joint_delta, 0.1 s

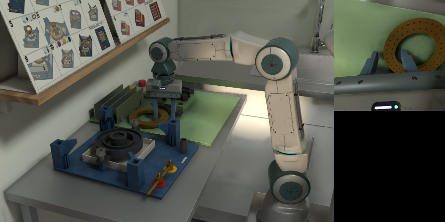R joints -12 6 -21 95 2 80 70, 478 -55 33, -1 0 -100, 98 19 -1, 47. Torso joints 107. Base. Camera 58 1060 623, 31 -84 -43, -94 -34 -1

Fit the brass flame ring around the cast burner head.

R500500500506500493500500 B500500500
